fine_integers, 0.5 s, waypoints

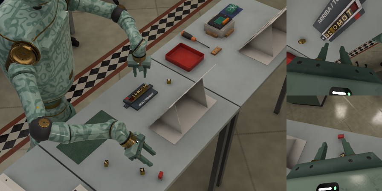R 614 -380 94, 71 -4 -70, -5 -100 0, 47. L 472 117 95, 0 8 -100, -100 -6 -1, 37. Base. Camera 772 -1331 1474, -13 68 -72, 98 18 -1
61441,-37982,9416,28791,-693,12005,4745,47223,11653,9472,-22394,21111,845,3695,0,0,0

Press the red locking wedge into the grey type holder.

66028,-40556,5435,28247,-2336,11822,4745,46015,21070,10043,-29307,14217,-5991,3995,1,-14,1
